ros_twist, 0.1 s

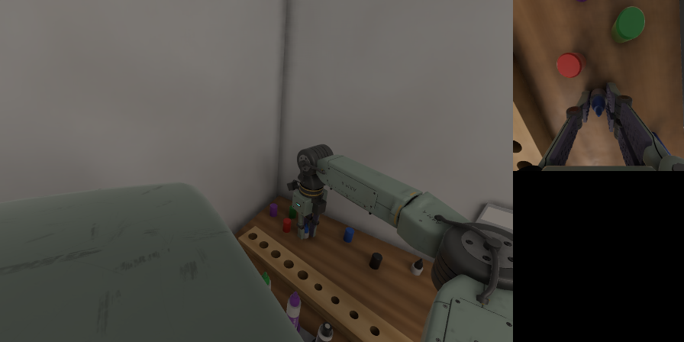R 579 490 822, 0 0 -100, 99 12 0, 22. Base. Camera 198 80 1364, 39 76 -52, 89 -46 0

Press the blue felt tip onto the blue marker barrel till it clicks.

twist: {linear: {x: -0.032, y: -0.017, z: 0.090}, angular: {x: 0.00, y: 0.00, z: 0.00}}
gripper: {position: 0.013}
cmd_vel: {linear: {x: 0.000, y: 0.000}, angular: {z: 0.00}}
